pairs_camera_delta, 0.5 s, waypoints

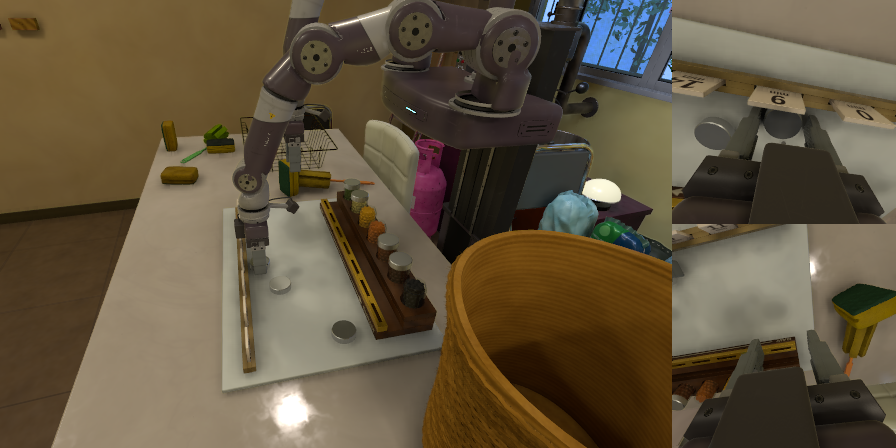R -118 -170 1022, -3 84 53, -24 -52 82, 59. L -184 87 890, -3 84 53, -24 -52 82, 58. Base. Camera 582, 3 -84 -54

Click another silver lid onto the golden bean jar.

R: position x=+1 y=+0 z=+0 rotation rx=+0.2 ry=-0.4 rz=+0.4 | L: position x=+1 y=+1 z=+1 rotation rx=+0.5 ry=-0.5 rz=+0.1 grip=-12 | base forward=+0 left=+0 turn_left=+0.0
